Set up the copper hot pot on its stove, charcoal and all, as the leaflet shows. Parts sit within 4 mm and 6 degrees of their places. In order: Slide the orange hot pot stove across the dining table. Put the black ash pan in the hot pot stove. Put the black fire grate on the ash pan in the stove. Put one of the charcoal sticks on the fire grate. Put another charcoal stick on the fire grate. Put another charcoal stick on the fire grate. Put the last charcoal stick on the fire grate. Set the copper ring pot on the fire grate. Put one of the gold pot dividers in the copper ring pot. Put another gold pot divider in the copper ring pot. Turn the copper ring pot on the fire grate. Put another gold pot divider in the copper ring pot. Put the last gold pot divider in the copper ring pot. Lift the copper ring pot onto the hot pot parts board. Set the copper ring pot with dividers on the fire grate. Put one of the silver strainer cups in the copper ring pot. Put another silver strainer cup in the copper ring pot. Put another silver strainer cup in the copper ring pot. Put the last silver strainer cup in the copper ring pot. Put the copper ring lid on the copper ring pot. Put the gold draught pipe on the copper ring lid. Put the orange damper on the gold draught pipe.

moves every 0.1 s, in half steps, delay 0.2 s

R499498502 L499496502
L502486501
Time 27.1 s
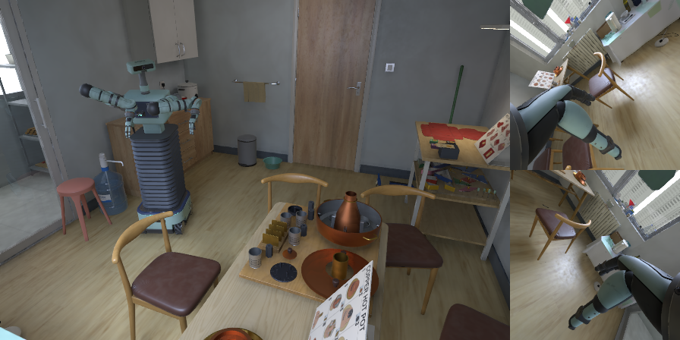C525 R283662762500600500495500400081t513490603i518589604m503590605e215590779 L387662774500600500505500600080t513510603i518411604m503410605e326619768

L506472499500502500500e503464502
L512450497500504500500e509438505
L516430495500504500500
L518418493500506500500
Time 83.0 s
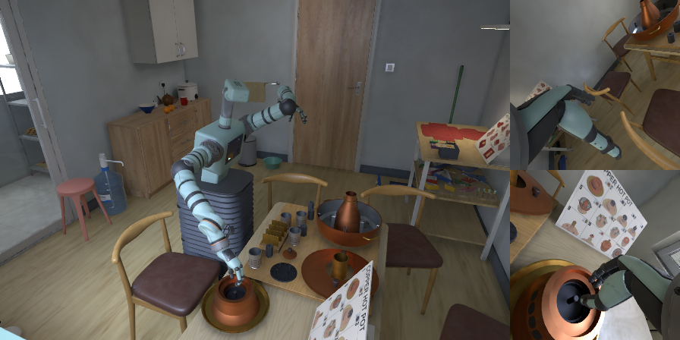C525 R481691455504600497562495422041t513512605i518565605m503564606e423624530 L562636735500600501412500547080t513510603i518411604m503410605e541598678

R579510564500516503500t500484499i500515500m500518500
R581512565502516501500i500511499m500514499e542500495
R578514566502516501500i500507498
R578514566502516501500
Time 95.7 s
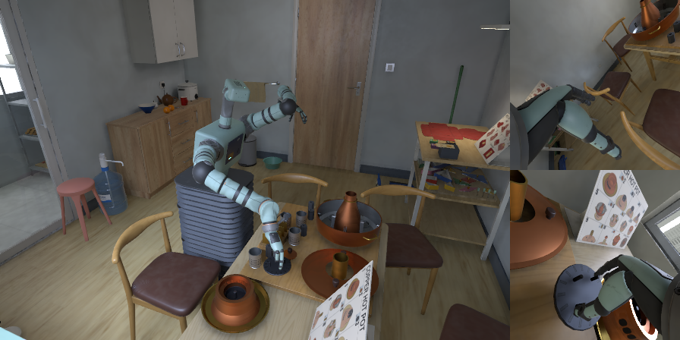C525 R510696477501600500509500400041t513503604i512576605m505537555e442625529 L562636735500600501412500547080t513510603i518411604m503410605e541598678

R413466433499554502500
R412472434499554502500
R412476434499554502500
R424486444499548502500
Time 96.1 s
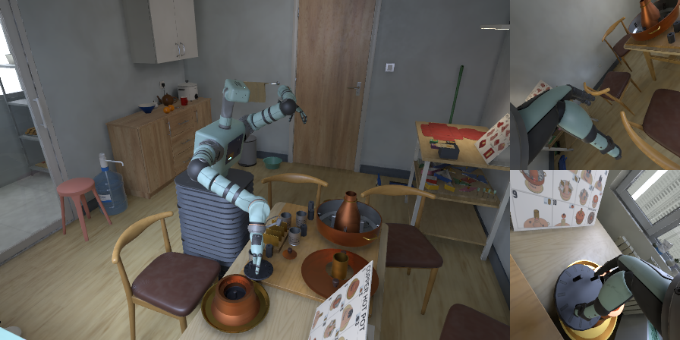C525 R491690462501600500469501405041t513503604i512576605m505537555e440624529 L562636734500600501412500547080t513510603i518411604m503410605e541598678

R443500459499538502500
R464514475499524502500
R481524488
R492520497
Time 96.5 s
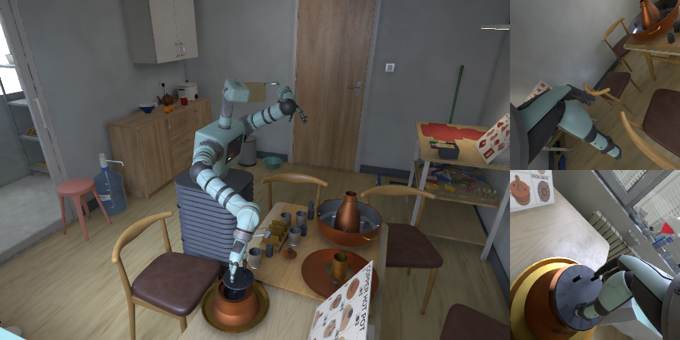C525 R479690453500600501444501417041t513503604i512576605m505537555e444628528 L562636734500600501412500547080t513510603i518411604m503410605e541598678

R496506502
hold
hold
hold
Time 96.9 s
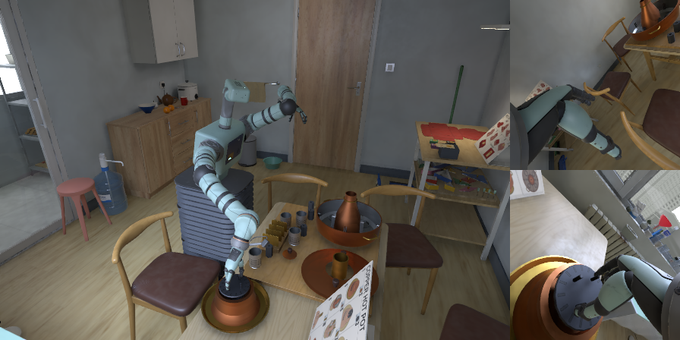C525 R477694451500600500443500418041t513503604i512576605m505537555e445630528 L562636734500600501412500547080t513510603i518411604m503410605e541598678

hold
hold
R499494504
hold
